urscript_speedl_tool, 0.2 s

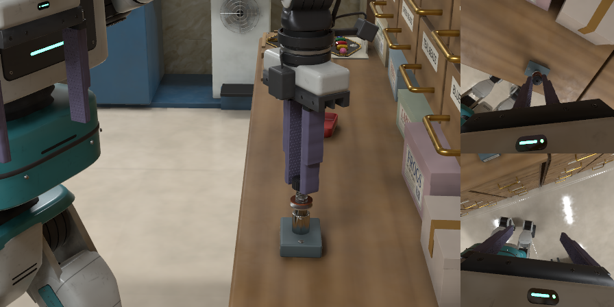R -227 337 847, 0 100 0, -49 0 -87, 128. L 90 441 925, 0 100 0, 48 0 -88, 26. Camera 1400, 0 40 92, 100 1 0

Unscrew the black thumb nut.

speedl(in_tool([0.000, 0.000, 0.000, 0.00, 0.00, 0.00]), a=5) # right
rq_move(0) # right
speedl(in_tool([-0.002, -0.003, -0.001, -0.01, 0.01, -2.12]), a=5) # left
rq_move(255) # left
